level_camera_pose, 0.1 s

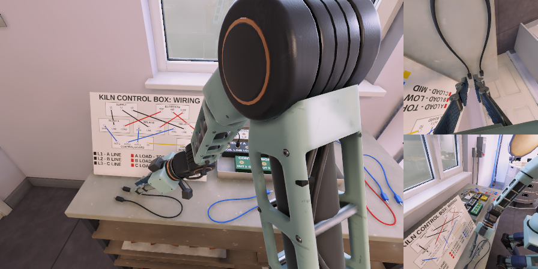R -204 539 391, -72 67 18, -25 0 -97, 17. Base. Camera 588, 0 63 77, 100 0 0
R449635348428567518475500403017 B500500500

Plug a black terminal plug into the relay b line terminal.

R445635349429567519474500403026
